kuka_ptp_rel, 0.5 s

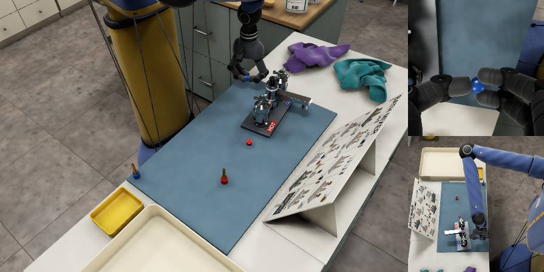R joints 93 10 -118 123 -65 -12 2, 489 57 72, 0 0 -100, -95 -30 0, 5, tips 0 -16 159, 15 11 160, -15 11 160. Torso joints 858. Camera 1189 -670 885, -54 39 -74, 64 76 -7

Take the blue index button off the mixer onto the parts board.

PTP_REL {A1 -2.89, A2 -0.12, A3 -2.14, A4 -0.23, A5 1.01, A6 -3.66, A7 -0.34}
GRIP(0.0)
SET_torso({t1 -7.2})
